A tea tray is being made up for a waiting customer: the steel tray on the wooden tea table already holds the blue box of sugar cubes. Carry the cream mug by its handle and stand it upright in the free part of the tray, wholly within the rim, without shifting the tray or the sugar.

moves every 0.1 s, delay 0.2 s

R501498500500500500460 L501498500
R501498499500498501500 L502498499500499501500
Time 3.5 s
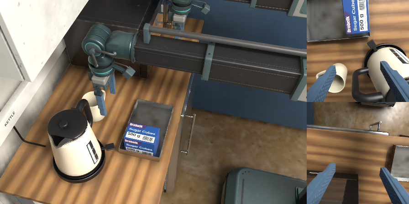C550 R528686477500600500475500403080e552623472 L468686407500600500475500403080e492623401

R502498497501495502500 L504498499501497504500
R502498495501491502500 L506497498501495506500
R500498494501488503500 L508497496502493508500
R497498492500487504500 L509496494502492510500
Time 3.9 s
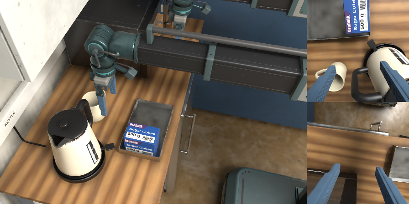C550 R528686476499600500480500402056e553623471 L469686407497600501477500403080e494623400

R494498491500486505500 L509495492501491511500
R491498491500485505500 L509494491501491511500
R488498491500484504500 L509494490501491511500
R484497490500485504500 L510493488501491511500
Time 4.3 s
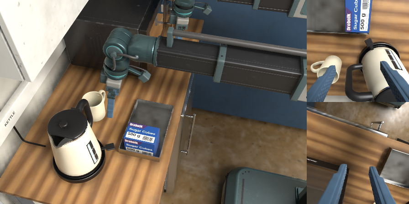C550 R526686473493600500500500400040e554623468 L472685404482598502490500401080e506623397

R481497490499485505500 L510492487500491510500
R479497489499485505500 L511491485499491510500
R477497489499485505500 L511490484499491511500
R473497488498485504500 L512489482499491511500
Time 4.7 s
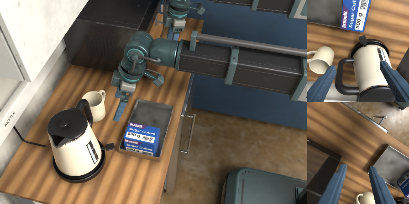C550 R518685469487599497522500403040e552623467 L476682399467595499503500400080e519623394

R471497488498485504500 L513488481499491511500
R467496488498485504500 L514487480498491511500
R466496487498485504500 L514487479498491511500
R463496487498484504500 L515486477497491510500
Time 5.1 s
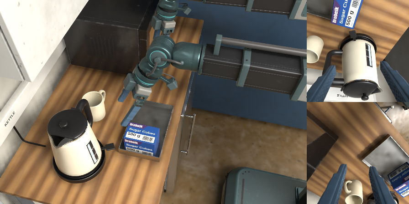C550 R506685464482598491544500410040e543623466 L481678392453588492517500401080e532623390

R461496486498485504500 L517485476497491510500
R458495485497485504500 L518484476497491511500
R457495485497485504500 L519483475496491510500
R454495486497485504500 L521483474496491510500
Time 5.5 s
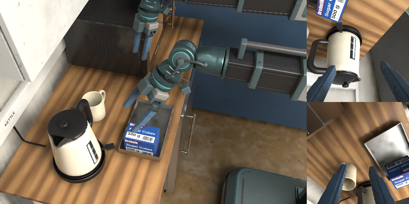C550 R489684458480597484563500422040e529623465 L487673382442580482530500404080e546623387

R452495485496485503500 L522482473496491510500
R452495485496485503500 L523482473495491509500
R454495486497486503500 L522483475495492509500
R460495488497489502500 L520484479496493508500
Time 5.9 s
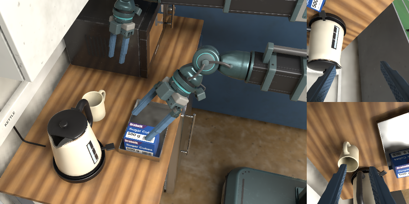C550 R469682452480594474579499438040e509623465 L495666370434569470542500409080e559623383

R469496491497492502500 L516487483497495506500
R480496495499495501500 L510492490498497503500
L505495496499498501500
R500498499500499501500 L502497499
